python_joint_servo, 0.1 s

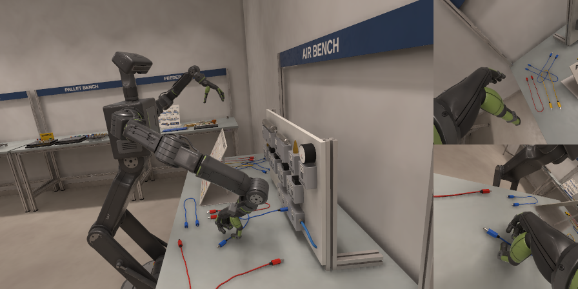R joints 74 49 -111 44 -53 96 33, 401 -441 16, -9 -1 -100, -72 69 6, 14, tips 18 27 107, 17 68 108, 6 44 74, -10 40 66, -21 39 59. L joints 106 86 -69 104 89 -91 18, 405 448 412, -1 -1 -100, -100 1 1, 96, tips 15 12 123, 21 -106 124, 4 -106 125, -13 -107 122, -28 -104 102. Torso joints 457. Base. Camera 398 -1228 554, 0 97 -25, 99 -2 -11
right.servo_j([1.290, 0.853, -1.938, 0.760, -0.917, 1.670, 0.569])
right.gripper.move(0.014)
right.move_thumb(0.018, 0.027, 0.107)
right.move_index(0.017, 0.068, 0.108)
right.move_middle(0.006, 0.044, 0.074)
right.move_ring(-0.010, 0.040, 0.066)
right.move_little(-0.021, 0.039, 0.059)
left.servo_j([1.857, 1.508, -1.197, 1.823, 1.562, -1.594, 0.309])
left.gripper.move(0.096)
left.move_thumb(0.015, 0.012, 0.123)
left.move_index(0.021, -0.106, 0.124)
left.move_middle(0.004, -0.106, 0.125)
left.move_ring(-0.013, -0.107, 0.122)
left.move_little(-0.028, -0.104, 0.102)
torso.move(0.457)
base.move(0.000, 0.000, 0.000)

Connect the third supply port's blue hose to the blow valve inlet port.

right.servo_j([1.260, 0.858, -1.935, 0.755, -0.918, 1.640, 0.550])
right.move_thumb(0.017, 0.027, 0.107)
right.move_ring(-0.010, 0.040, 0.067)
